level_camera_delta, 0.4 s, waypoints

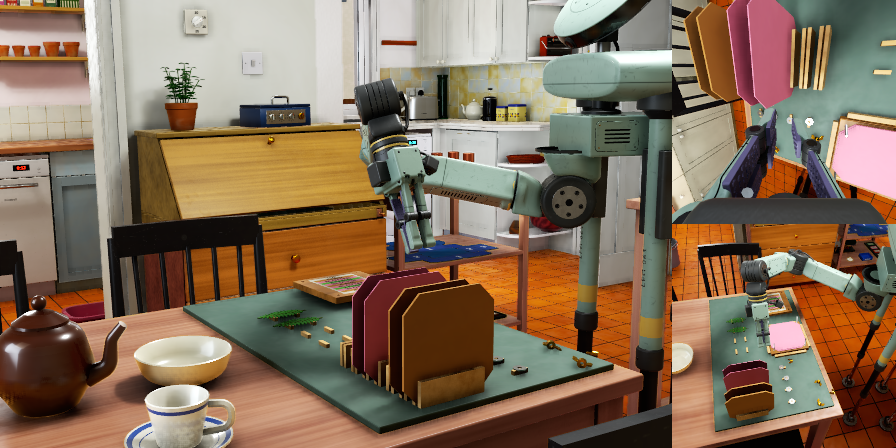R 125 246 1302, 22 91 -36, -47 42 77, 19. Base. Camera 1199, 0 16 99, 100 2 0

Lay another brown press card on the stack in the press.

R510492331541500526503 B500500500
